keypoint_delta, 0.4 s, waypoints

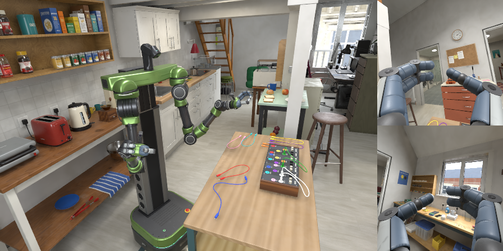R -224 431 795, 17 -50 -85, -97 -21 -7, 21, tips 0 -20 130, 12 19 131, -12 19 130. L 407 429 1501, 86 -51 -7, 5 22 -97, 21, tips 0 20 130, 12 -18 131, -12 -18 131. Base. Camera 877, -2 39 92, 100 5 0

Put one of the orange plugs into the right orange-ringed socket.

R498498503494498500503500500t500500500i500500500m500500500 L498499503499498506500500497t500500500i500500500m500500500 B460554597
